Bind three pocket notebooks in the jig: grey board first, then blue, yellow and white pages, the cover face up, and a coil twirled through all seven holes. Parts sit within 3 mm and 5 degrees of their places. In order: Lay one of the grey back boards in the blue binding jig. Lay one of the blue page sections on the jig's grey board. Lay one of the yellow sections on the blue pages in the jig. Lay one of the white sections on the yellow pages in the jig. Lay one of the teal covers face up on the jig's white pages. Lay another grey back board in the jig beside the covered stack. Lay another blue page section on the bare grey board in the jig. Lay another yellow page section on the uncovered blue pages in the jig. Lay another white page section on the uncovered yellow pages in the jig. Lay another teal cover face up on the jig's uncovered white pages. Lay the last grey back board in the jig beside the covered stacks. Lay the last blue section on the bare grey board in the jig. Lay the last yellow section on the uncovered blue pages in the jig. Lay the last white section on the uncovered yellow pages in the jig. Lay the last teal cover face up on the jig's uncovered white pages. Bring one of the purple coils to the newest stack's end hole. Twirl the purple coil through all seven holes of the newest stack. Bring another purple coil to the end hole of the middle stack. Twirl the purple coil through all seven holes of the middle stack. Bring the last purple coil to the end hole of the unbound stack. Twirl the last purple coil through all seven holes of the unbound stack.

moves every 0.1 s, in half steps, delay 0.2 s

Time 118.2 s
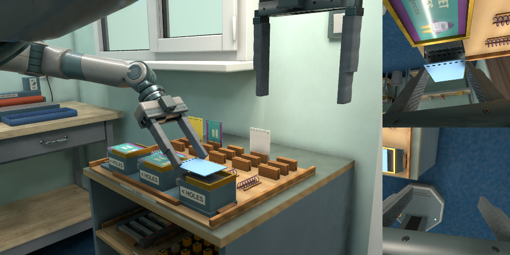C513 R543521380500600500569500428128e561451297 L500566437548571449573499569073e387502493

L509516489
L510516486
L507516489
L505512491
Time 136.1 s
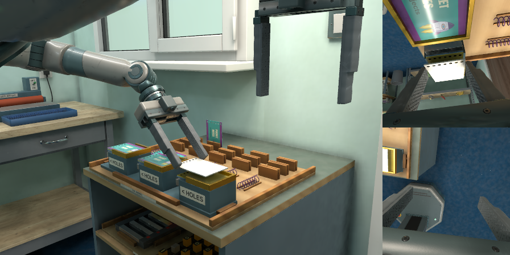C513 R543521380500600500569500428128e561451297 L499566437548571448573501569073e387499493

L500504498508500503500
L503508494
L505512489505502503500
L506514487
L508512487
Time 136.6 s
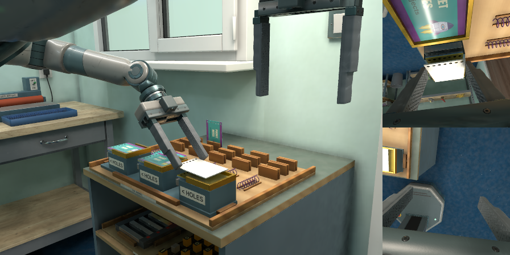C513 R543521380500600500569500428128e561451297 L500567437547573450573499569073e389498493

L507510491
L505508493
hold
hold
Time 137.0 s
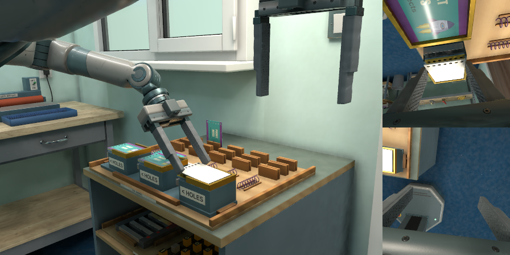C513 R543521380500600500569500428128e561451297 L501569435546573450573500568073e391499493

L499498496
hold
hold
L498498498
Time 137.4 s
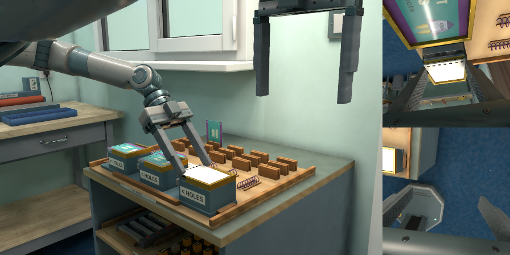C513 R543521380500600500569500428128e561451297 L502569435546573450573500568073e392499493

hold
L498498498500500500512
hold
hold
hold
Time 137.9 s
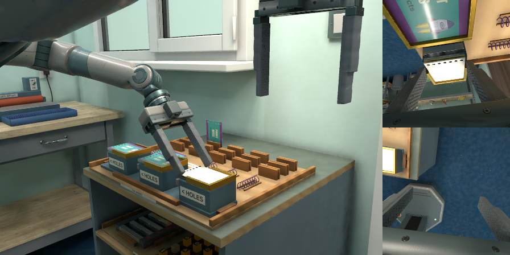C513 R543521380500600500569500428128e561451297 L502569435546573450573500568085e392499493

L498494500
L496476503
L493452509504500499500e492470503
L491428534514510498500e494448503
L487416564530520498500
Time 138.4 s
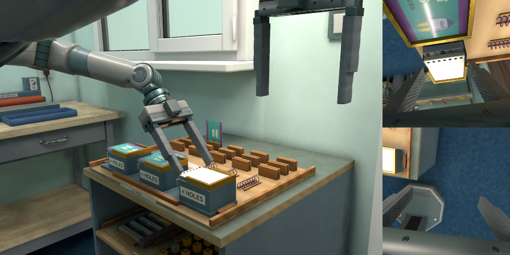C513 R543521380500600500569500428128e561451297 L501565436546574451573499568085e391497493

L489432598548536497500
L493460622564546499500
L497482636574554498500
L500492643579558499500
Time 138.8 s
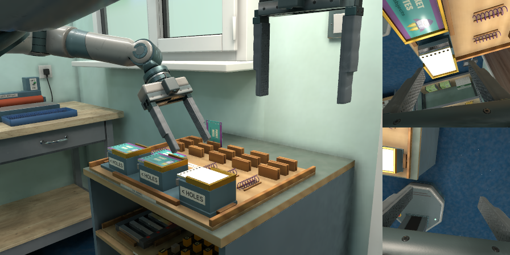C513 R543521380500600500569500428128e561450297 L500556448540583461583485554085e390486493

L500494645581558499500e527452492
L502492647581558499500e527452490
L506492649582558497500
L511494650582558497500
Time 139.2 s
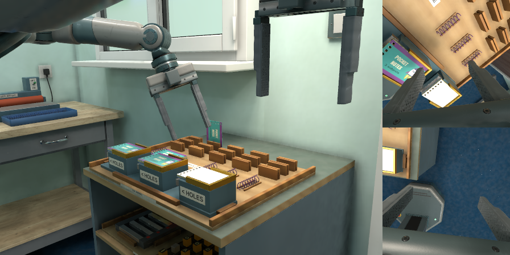C513 R543521380500600500569500428128e561451297 L500555471533594488594469515085e394479492

L515496651582558497500
L519498655582558497500e504494499
L526504656580558497500e504500499
L532508655580558497500
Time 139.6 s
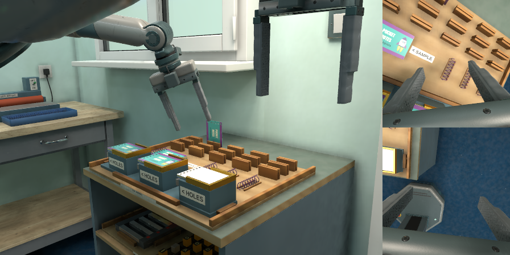C513 R543521380500600500569500428128e561451297 L502554496535592519591471471085e395475492

L539516650578556497500
L542522642574552498500
L541530609554538499500e524544501
L535534576534524497500e528536498
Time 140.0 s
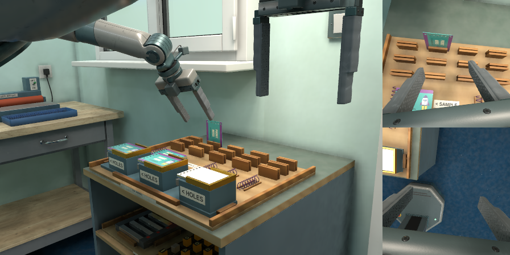C513 R543521380500600500569500428128e561451297 L508556520546578543576490436085e395478492

L524526539e526522496
Le516516498
hold
L500500498
